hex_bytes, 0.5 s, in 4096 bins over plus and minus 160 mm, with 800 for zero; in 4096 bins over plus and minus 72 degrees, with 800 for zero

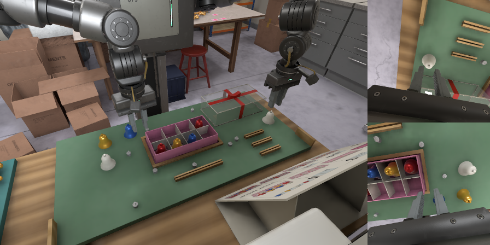R -137 425 475, 1 100 0, -88 1 -48, 24. L 329 435 609, 0 100 0, -91 0 -41, 24. Base. Camera 540, 0 66 75, 100 0 0

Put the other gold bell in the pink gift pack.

50EC48831800800800C8E800800800800800800C8C800800800
